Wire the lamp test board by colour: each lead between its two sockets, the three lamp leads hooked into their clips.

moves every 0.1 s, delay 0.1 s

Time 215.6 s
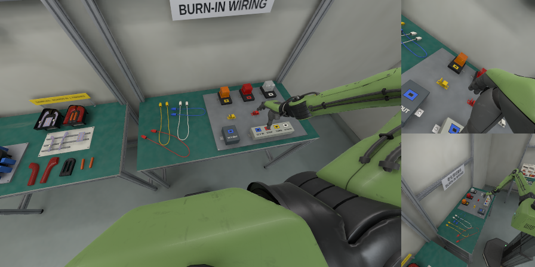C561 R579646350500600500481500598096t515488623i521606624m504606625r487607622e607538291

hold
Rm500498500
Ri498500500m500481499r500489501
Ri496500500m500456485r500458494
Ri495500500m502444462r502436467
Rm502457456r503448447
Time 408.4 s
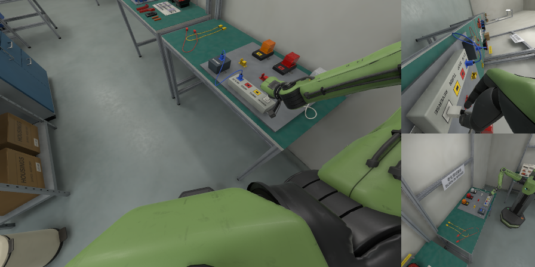C561 R579619364551576541446491584003t515533624i516559626m506543574r490540566e601526293

Rt501508498i502491497m500500499r500500499
Rt500502500i500500501m500500501r500499500
Rt500507498i501494498m500500499r500500499
Rt501514495i502487495m500500497r500500497
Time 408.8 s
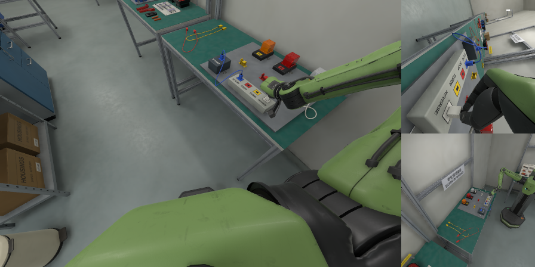C561 R579619364551576541446491584000t515537624i517554625m506543574r490540566e601525293

Rt499499500i499503500m500501500r500500501
R500500500t499497501i499505501m500500501r500500501
Ri499506502r500500502
R500503500t499498501m500500501
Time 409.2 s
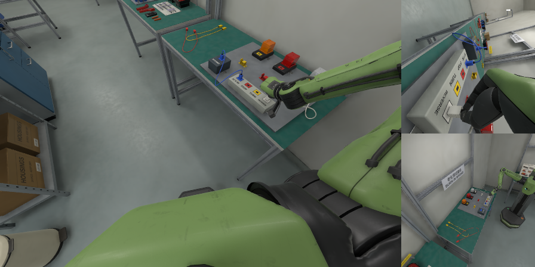C561 R579619364551576540446491584000t515537624i516556625m506544574r490540566e601525293

R501506500499501499500i500501500
R501508499498501499500t500501500i500499499
R501508499498501500500i500498499
R501508499t502501500
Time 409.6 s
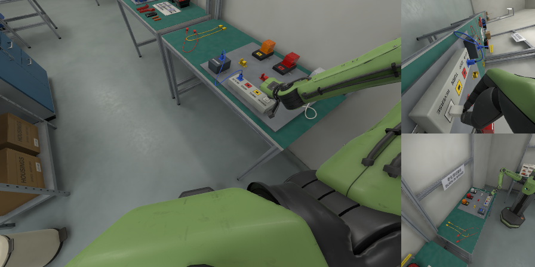C561 R579621365552576539447493585001t512536624i515560626m506544574r490540566e599525296

Rt505501500i501496499
R502505500499500500500i501494499
Rt508501501
Rt508501500
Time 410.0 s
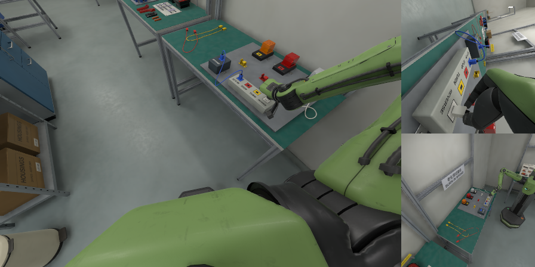C561 R580622365552576538448493585001t510536624i515561626m506544574r490540566e599525297

R501503501t508500500i501495498
R500501500t507495501i500501499
R496496497500499501500t506490501i500507499
R491490493502498501500t505489501i499509500
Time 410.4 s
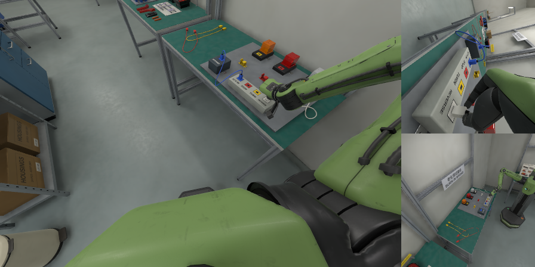C561 R579621364552576539447493584006t512532624i516562626m506544574r490540566e599525296

R484480488505498501500t504490500i500509500
R478471483507498500500t500495500i499504500
R476466481508498500500t500498500
R479463483509498499500
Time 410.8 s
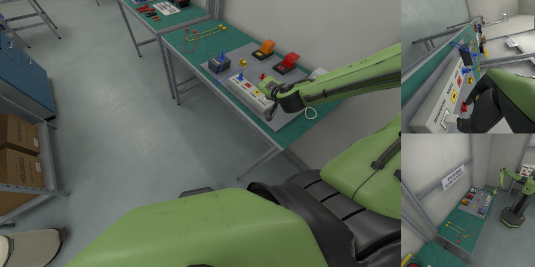C561 R571611358550573547445485582019t515523624i515570626m506544574r490540566e603524290

R485470488508499499500t500501500
R493483494
R498495499501500500500
hold
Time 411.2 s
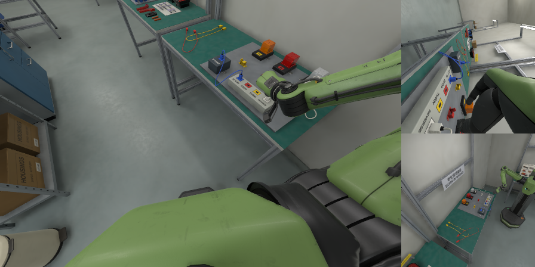C561 R567603355550569553444480580018t515524624i515570626m506544574r490540566e605523286

hold
hold
R508513507497501500500t499505500i500495500
R518526514493502501500t500505499i501495499
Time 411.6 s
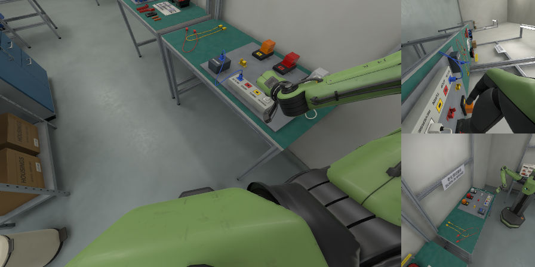C561 R568605356550569551444481581017t515524624i515569626m506544574r490540566e605523287

R524533519492502501500t500503500i501496500
R524531519492502500500t501505499i501494499
R519524515494502500500t501511497i501489497m500500497r500500497
R513517511495501500500t500502499i500497499m499500500r499500500
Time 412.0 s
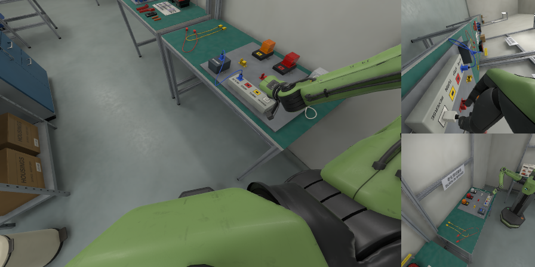C561 R577617363551575542447489584006t516532623i516561624m507544574r490540565e601525292

R508509506t499497501i499504501m500500501r500500501
Rm500500502
hold
R499500500
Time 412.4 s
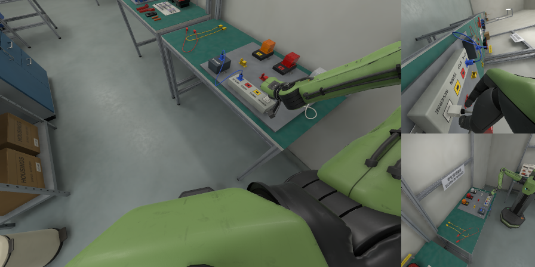C561 R579620364551576540447491584010t515529624i515564625m506544574r490540566e601526293

hold
hold
R500500499t500505500i500496500
R501500499t500506500i500495500
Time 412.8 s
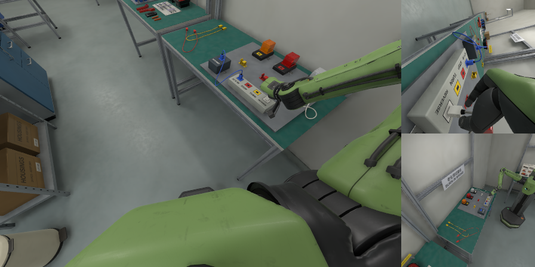C561 R579620364552576540447491584010t515529624i515564625m506544574r490540566e601525294

hold
Rt500505500i500495500
Rt501506498i501494498m500500499r500500499
R500502500500501500500t500502500i500498500m500499500r500500499
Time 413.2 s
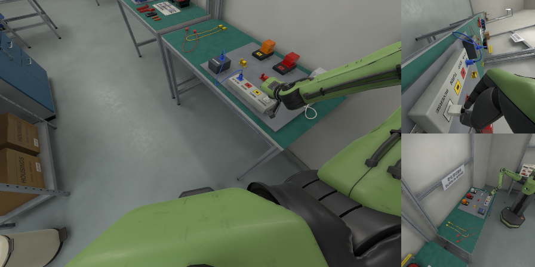C561 R579620364551576540447491584000t515536624i516557625m506544574r490540566e601526293

R500505499499501500500t501508497i501492497m500500499
R500507499498501499500t500499501i500501501m500500501
R501508499t501506498i501493498m500500499r500500499
R501510499498501500500t502512496i502486495m500500497r500500497
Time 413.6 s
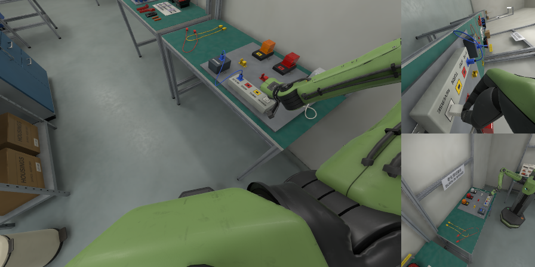C561 R580621364553575539448492585000t514539623i516556625m506544574r490540565e599525296

Rt502515494i503483493
Rt503511496i503486494m500500497r500500497
R502508498t502508497i502488495m500500497r500500497
Rt502506498i502489496m500500497
